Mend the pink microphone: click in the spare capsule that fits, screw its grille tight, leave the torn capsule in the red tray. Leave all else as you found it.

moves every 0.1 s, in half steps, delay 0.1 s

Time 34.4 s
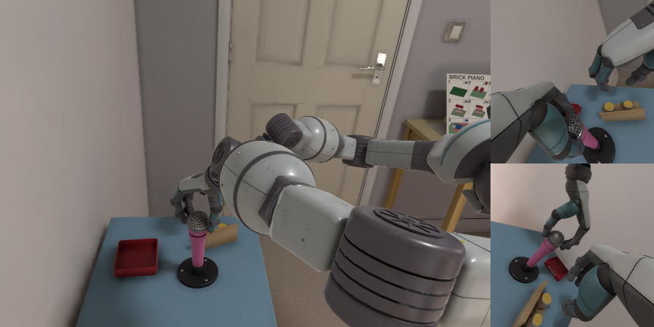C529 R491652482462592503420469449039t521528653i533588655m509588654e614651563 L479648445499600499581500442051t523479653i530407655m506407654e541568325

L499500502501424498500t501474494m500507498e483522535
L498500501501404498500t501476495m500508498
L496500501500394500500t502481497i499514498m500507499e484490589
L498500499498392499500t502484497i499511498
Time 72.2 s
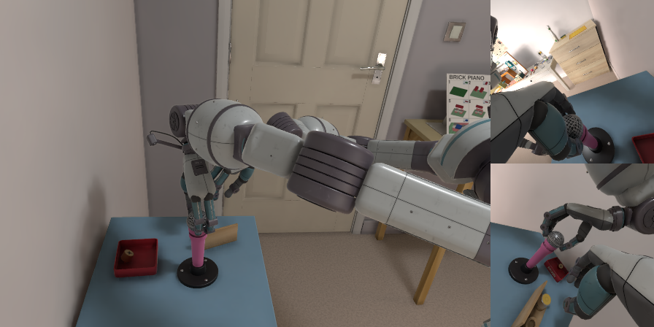C529 R492652482462592502420468449030t521533653i533584654m509584654e613652563 L478648444501600500461500592048t521477653i529408655m506408654e538575387

L496506505500602500500
L496506505501616502500t501485498
L498506506501620502500t503485498i500510498m501506499e501450413
L499506504502620501500
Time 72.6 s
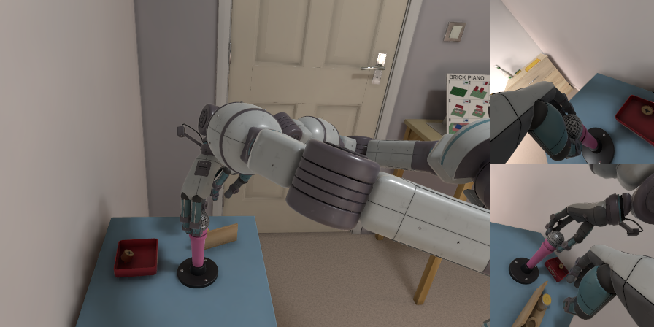C529 R491652482462593502420468449030t521533653i533584654m509584654e613652563 L478648445500600500529500596048t519477653i530409654m505408654e536573375

L499506504500620500500t504484498e505466393
L499504504502620501500
L501504504502620501500e509488378
L501504504502620499500
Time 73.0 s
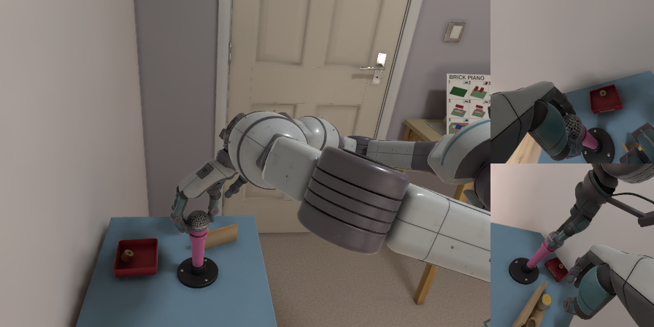C529 R492652482462593502420468449030t521533653i533584654m509584654e613652563 L478648445500600499590500544048t520477653i530410654m506409654e537566354

L501502504502616501500t505484498m500505499e511516384
L501500504504594501500
L501500504504568501500
L503498505502536499500t503485498i499508499m500503499
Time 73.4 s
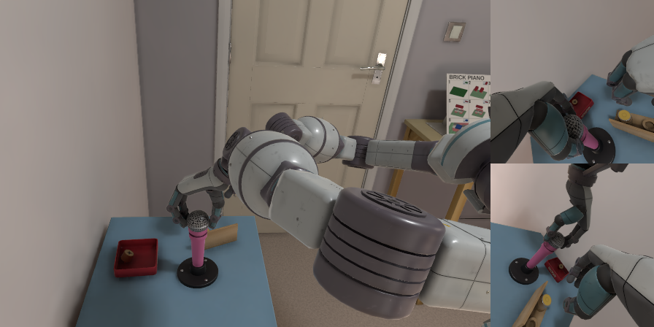C529 R491652481462593502420468449030t521533653i533584654m509584654e613652563 L479648445500600499597500474048t522478653i530410654m505410654e539568333

L504496507502516501500t502485498
L504496507502504501500
Lt502486498i500508499m501503499
Lt503487498i500507499
